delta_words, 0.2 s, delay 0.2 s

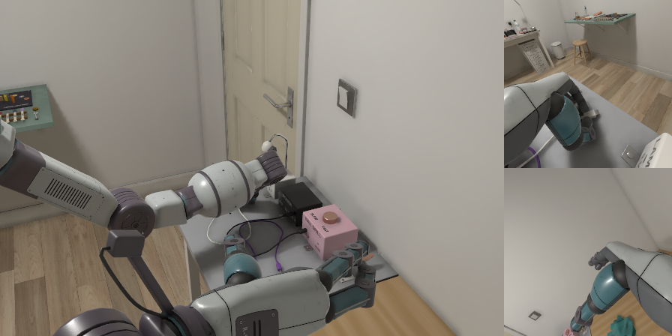R 43 383 453, 21 26 94, 98 -2 -21, 119, tips 21 -14 152, 30 130 154, 6 130 155. L -53 993 1429, 8 93 37, 99 -4 -11, 2, tips 24 -41 133, 27 -73 135, 9 -54 91. Base. Camera 994, -1 51 86, 100 1 0

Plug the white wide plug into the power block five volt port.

R right 0t500500500 L right 1 up 22 tipaway 0 close 2t501496498i501505498m500501493 B500500500
